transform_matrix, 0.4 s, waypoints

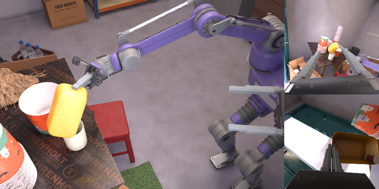R 776 -159 267, 62 69 38, 47 6 -88, 2. L 487 183 380, 81 -58 -7, -52 -77 38, 80. Camera 849 448 851, -30 -61 -73, -89 45 -1
right matrix: 0.625 0.471 0.622 0.776 -0.726 0.058 0.685 -0.159 0.287 -0.880 0.379 0.267; gripper: 0.002
left matrix: 0.275 -0.518 0.810 0.487 0.272 -0.766 -0.583 0.183 0.922 0.381 -0.070 0.380; gripper: 0.080

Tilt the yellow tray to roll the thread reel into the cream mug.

right matrix: 0.633 0.484 0.604 0.773 -0.757 0.223 0.614 -0.188 0.163 -0.846 0.508 0.259; gripper: 0.000
